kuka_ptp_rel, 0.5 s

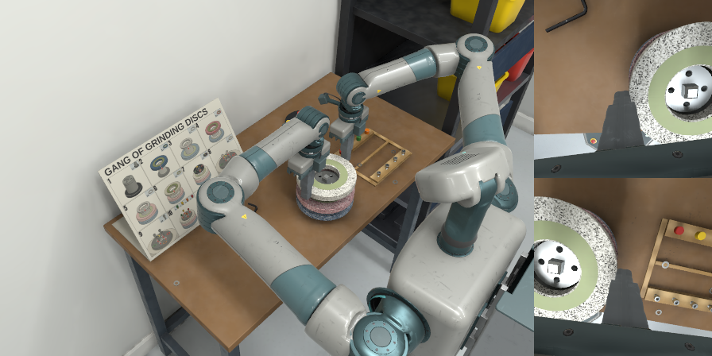R joints 116 59 -114 122 -80 84 -120, 501 -328 122, 0 -3 -100, 0 -100 3, 0. L joints 97 -1 -89 93 97 -92 95, 505 -135 122, 0 4 -100, 0 -100 -4, 0. Torso joints 660. Base. Camera -75 694 1275, 45 -51 -73, -77 -64 -2

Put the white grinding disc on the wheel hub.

R: PTP_REL {A1 0.42, A2 -0.24, A3 -1.30, A4 0.03, A5 -0.23, A6 -0.97, A7 -0.02}
R: GRIP(0.3)
L: PTP_REL {A1 -0.34, A2 -0.02, A3 -0.27, A4 0.07, A5 -0.35, A6 0.24, A7 0.06}
